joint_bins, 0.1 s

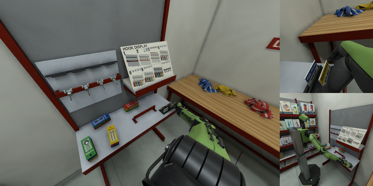R joints -7 55 41 -9 136, 359 -768 38, 72 -12 -68, -16 -99 1, 49, tips 15 3 124, 15 91 125, 6 43 74, -10 40 66. Torso joints 745. Base. Head -44 38. Camera 112 -61 733, 56 -55 -62, -70 -71 0

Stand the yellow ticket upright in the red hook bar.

128 128 128 127 129 126 128 130 128 128 126 128 128 128 128 128 128 128 128 128 128 128 128 128
